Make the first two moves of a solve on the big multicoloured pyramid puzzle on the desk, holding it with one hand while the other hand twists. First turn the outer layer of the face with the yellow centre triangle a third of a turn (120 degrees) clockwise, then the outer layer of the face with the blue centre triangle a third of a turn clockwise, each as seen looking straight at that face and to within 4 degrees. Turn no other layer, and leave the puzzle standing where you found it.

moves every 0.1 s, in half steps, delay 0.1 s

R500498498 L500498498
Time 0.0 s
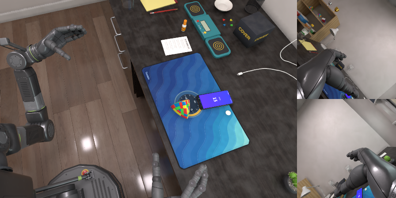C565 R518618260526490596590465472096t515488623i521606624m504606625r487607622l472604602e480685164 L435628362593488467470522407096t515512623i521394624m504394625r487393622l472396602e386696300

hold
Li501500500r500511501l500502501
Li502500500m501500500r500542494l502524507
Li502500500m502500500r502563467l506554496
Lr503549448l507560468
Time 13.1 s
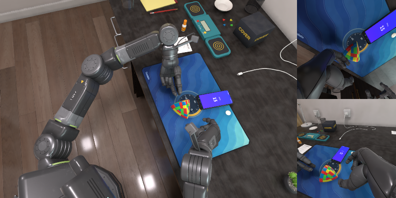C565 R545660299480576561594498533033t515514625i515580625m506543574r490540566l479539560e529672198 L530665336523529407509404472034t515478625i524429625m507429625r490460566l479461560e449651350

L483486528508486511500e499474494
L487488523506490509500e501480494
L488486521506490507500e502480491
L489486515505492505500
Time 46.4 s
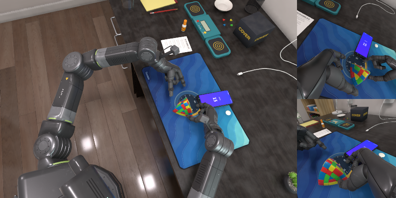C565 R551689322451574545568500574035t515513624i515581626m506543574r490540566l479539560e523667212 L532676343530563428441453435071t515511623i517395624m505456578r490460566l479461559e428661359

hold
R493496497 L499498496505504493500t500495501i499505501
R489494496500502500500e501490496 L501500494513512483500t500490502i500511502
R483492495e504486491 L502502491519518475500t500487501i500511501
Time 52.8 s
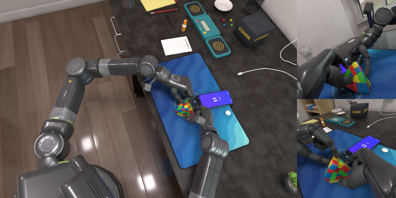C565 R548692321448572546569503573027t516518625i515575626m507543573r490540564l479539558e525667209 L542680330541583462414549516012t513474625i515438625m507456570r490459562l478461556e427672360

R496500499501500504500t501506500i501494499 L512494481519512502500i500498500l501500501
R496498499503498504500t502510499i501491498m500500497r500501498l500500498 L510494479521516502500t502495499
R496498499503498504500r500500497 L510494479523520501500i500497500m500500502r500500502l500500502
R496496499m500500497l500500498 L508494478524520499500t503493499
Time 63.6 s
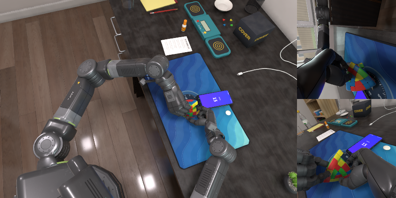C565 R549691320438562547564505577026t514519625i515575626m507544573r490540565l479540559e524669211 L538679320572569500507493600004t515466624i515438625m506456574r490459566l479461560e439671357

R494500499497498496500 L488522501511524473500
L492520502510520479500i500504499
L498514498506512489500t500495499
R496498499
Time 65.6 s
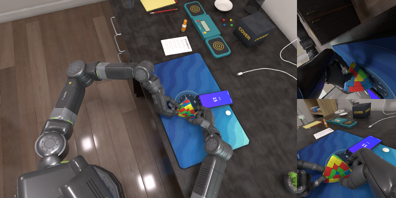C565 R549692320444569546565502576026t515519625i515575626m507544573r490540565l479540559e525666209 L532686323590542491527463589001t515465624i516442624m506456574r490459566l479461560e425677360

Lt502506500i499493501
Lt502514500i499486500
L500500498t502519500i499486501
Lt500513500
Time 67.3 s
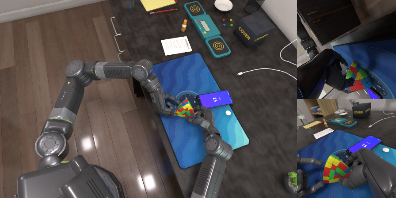C565 R549692320444569546565502576026t515519625i515574626m507544573r490540565l479540559e525666209 L531685324590543490527463589024t515480624i515426626m506456574r490459566l479461560e424677360

R514476479504494491500 L493466526477476525500
R510466478506488482500i500501500m500500501r500500501l500499501 L498472521477476527500
R506466478509486476500 L501480516477476527500
R500470482509486474500 L503482516477476525500
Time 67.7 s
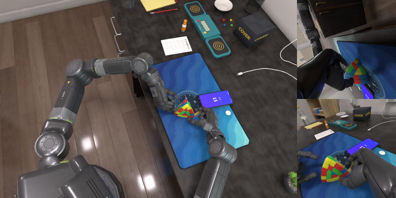C565 R551688317447572545561495579024t515520625i515574626m507544573r490540565l479539559e526664206 L529681329583556497517481597024t515480624i515426626m506456574r490459566l479461560e426674360

R497476484511486473500 L505484513477474525500
R493478485511484473500 L507484513477474525500
R491480486511484473500 L508486511477474525500
R489484488509484476500 L508488509477476525500e522486495
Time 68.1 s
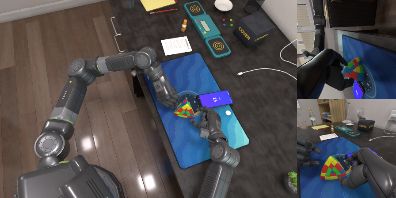C565 R551684314456578545551480584024t515520625i515574626m507544574r490540566l478539560e528664201 L530678332572569500502498600024t515480624i515426626m506456574r490459566l479461560e429673359

R489484488509486476500 L510490508477476525500
R488484490509484474500 L510490510477476525500
R487486488511484473500 L510494508477474527500
R488488490511484475500 L512494508477474527500
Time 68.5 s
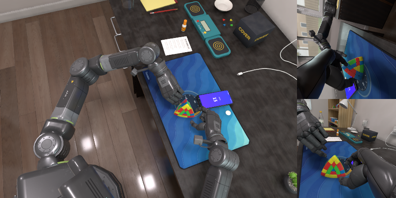C565 R550681313465582546539469586024t515520625i515574626m507544574r490540566l478539560e529665198 L532678334561579499487512599024t515480624i515426626m506456574r490459566l479461560e432671359

R488488490509486476500 L512492508479474525500
R486488493509486476500e504504491 L512494508479476525500
R484490493509486474500 L511494506477476525500
R484492491509484474500 L511496506477476525500e523490493
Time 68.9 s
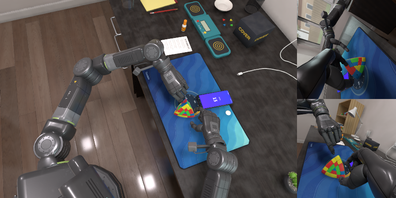C565 R548679311475584548522456587024t515520625i515574626m507544574r490540566l478539560e530666195 L534677336544590494465523591024t515480624i515426626m506456574r490459566l479461560e438669357

R484490493511484473500 L513496505477476525500
R484490493511484475500 L511496506479474525500
R484494493509486476500 L513500503477476525500
R487494495509486476500 L513500505477476525500
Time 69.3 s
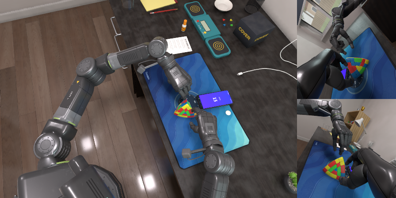C565 R546678311485584552505448585024t515520625i515574626m507544574r490540566l478539560e531668193 L536678337530594485447529579024t515480624i515426626m506456574r490459566l479461560e441667356

R485496495509484474500 L513500505477476525500
R483496495511484473500 L511502504479474525500
R483496495511484473500 L511502502479474525500
R485498497509486476500 L513504501477476525500
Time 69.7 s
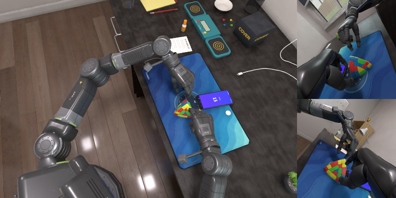C565 R543678310494583556487444582024t515520625i515574626m507544574r490540566l478539560e531672192 L538678338516595474429530564024t515480624i515426626m506456574r490459566l479461560e444667355

R485500499509486476500 L513504501477476525500
R484500499509484476500e499516504 L513506501477476525500
R484502499511484473500 L510508500477474525500e517492494
R484500499509484474500 L512508498477476525500e517494492
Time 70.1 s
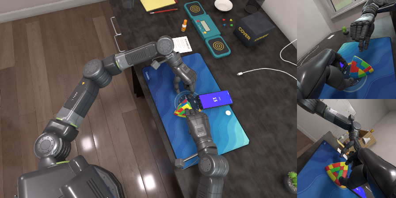C565 R541678311502580561469443576024t515520625i515574626m507544574r490540566l478539560e531674191 L540680338505592461416525547024t515480624i515426626m506456574r490459566l479461560e448666353

R486504501509486474500 L510508498477474525500
R487506505509486476500 L509512494477476525500
R487508507511486475500 L509514494477476525500
R485510507511484475500 L508518490477476527500
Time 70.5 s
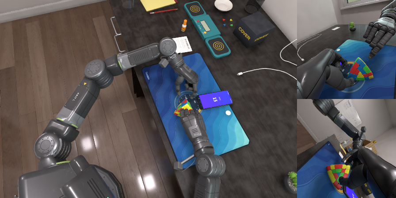C565 R539679312510575566452445569024t515520625i515574626m507544574r490540566l478539560e531678193 L542682337497585447406516529024t515480624i515426626m506456574r490459566l479461560e449666353

R486514509509484474500 L507522484479474527500
R490516512507486476500 L504526481481476525500
R494510509507490484500 L503518485487484515500
hold
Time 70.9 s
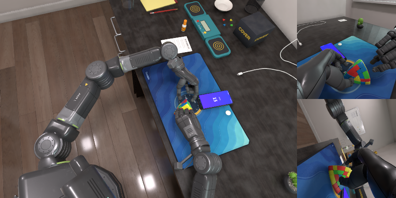C565 R537682315515568571437451560024t515520625i515574626m507544574r490540566l478539560e529683196 L543686335493575435401502512024t515480624i515426626m506456574r490459566l479461560e449669353

hold
L497496496500500500500
L498496498
R498498502t500503499i500496499 L497498496
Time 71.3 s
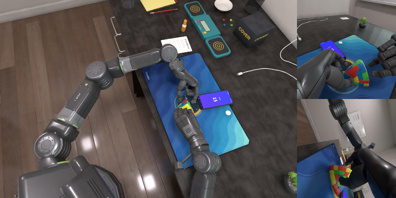C565 R537682315515567572436451559024t515520625i515574626m507544574r490540566l478539560e529683196 L544687334493574433401500511024t515480624i515426626m506456574r490459566l479461560e449669353

R494498511498502498500t500508498i501491498m500500499r500500499l500501499 L499498494500502502500
R494500518t500502500i500497500m499500500r499500500l500501500 L500500490
R495500517t500506499i500494499m500500499r500500499l501500499 L499498488500502502500
R501504512500502500500t499497501i499503501m500500501r500500501l501500500 L498498488
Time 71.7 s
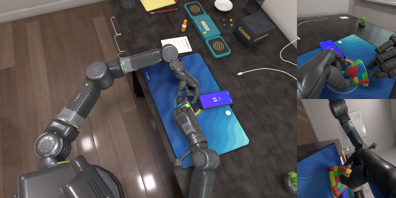C565 R536683318516568571436452560016t515525624i515568625m506544573r490540565l479539559e529682199 L544687333492574433401499512024t515480624i515426626m506456574r490459566l479461560e449669353

R500502508t500497501 L498496490
R499500504l500500501 L498496492
R498498502
R500498502 L497498495
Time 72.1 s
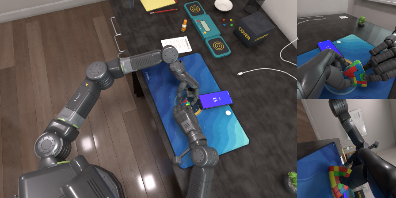C565 R537683320516568571437452560020t515522625i515571626m506544574r490540566l479539560e528682200 L544687332491574434401499512024t515480624i515426626m506456574r490459566l479461560e449669353

R499498506498500500500 L496498493
R500498508496500501500 L496498491500500498500
R498498509494500501500 L496496489
R500500508 L496498491500500498500
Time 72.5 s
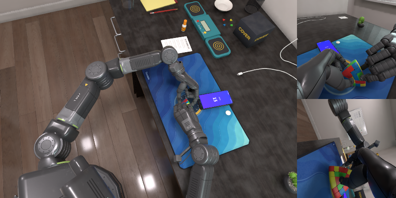C565 R537683321516570570437453562022t515520625i515571626m506544574r490540566l479539560e527681202 L543687331492574433401500512025t514481624i515425626m506456574r490459566l479461560e448669353

L498498492t501499500
Rt500504499 Li501502499
R498502502500498500500t500505499 Li501503499
Rt500506499 Lt501498500
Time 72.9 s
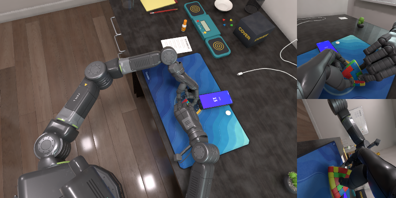C565 R537683321516571569437454563023t515519624i515571626m506544574r490540566l479539560e527680203 L543687330492574433401500512026t515482624i515425625m506456574r490459566l479461560e448669353

Rt500506499 Lt501495500i501505500r500500499
Rt500505500i500496500 Lt501492499i501507499m500500498r500500498l500500498
Rt500506500i500494500 Lm500500497r500500497
R500502500500498500500t500505500 Lm500500497r500500497l500500498
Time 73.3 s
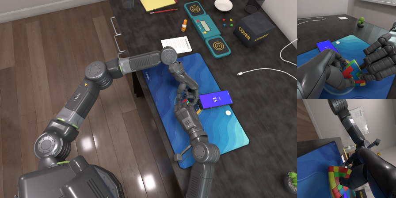C565 R537683321516571569437454562021t515520625i515568626m506544574r490540566l479539560e527680203 L543687331493574433401500512025t514481624i515425625m506456572r490459564l478460558e448669353

R500502500498498500500t500506500e495494507 L499496496m500500497l501500498
R502502502t500506500 Lr500500498
R500500502498500502500t500506500 Lm500500498
R500498502499502506500t500504500i500499500 Ll500499499
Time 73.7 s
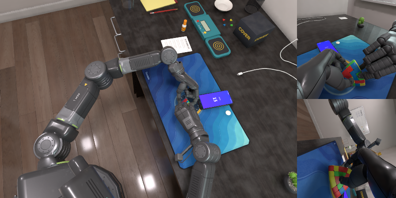C565 R538683321516572567437455563018t515522625i515566626m506544574r490540566l479539560e527678203 L543687331492574433401500512025t514480624i515425625m506456569r490459562l479460556e448669353

R501496504497506515500t500511498i501490498m500500499r500500499l500500499 L497496496500498498500r500499499
R503492505497510523500t501518495i503483494m500500497r500500497l500500497 L497496496499498496500m500500499
R504492507496516529500t501519495i503483494l501500497 L495496497501498494500
R506492507498516529500t502516496i502488496m500500497r500500497 L497496496501498494500
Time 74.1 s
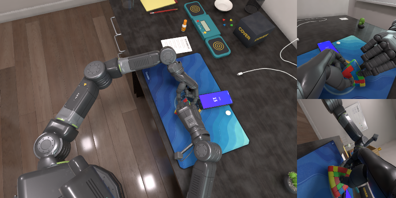C565 R539682322510576565448449568011t514526624i516559624m506544572r490540564l479539557e527677204 L543687331495574433401502510025t515480624i515425625m506456568r490459561l479460555e447669354

R503496505498512521500t501508498i500495499m500500497r500500497l501501498 L497496496l500500499
Rt502507499i500496500m500500497r500500497l500500498
Ri500496499m500500497l500500498
Rm500500497r500501498l500501498
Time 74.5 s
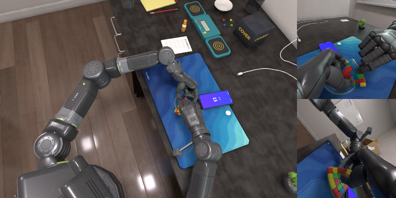C565 R539681322507577563456446572011t513526624i516560625m507544568r490540561l479539555e527676204 L543687331497574433401504509024t514480624i515425625m506456568r490459561l479460554e446670354

Rm500500497
R500500500501502504500t502510498i501493498m500500499 L497500496500500498500
R500498502496506511500t502507499i500496499m500500502r499501501l500500501 L498502500498498498500
R503494504492510518500t503509498i501494498m500500503l500499502 L499506504498496500500r500500499
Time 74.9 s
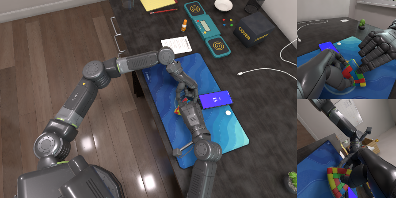C565 R539681322506578562459445573010t513526624i516560625m507544566r490541560l479541554e527676204 L543687332498574433401505509024t515480624i515425625m506456568r490459561l479460554e445670355

R503492505490514522500t503510498i501492498r500500502 L497510507496494501500
R503492505489516525500t502510498i501491498r500500501 L498514509
R503490505489516525500t502509498i501493498e495474513 L498516509496494501500t498494499
R506492509489518525500i501493498r500500499l500500499e493468516 L499518506
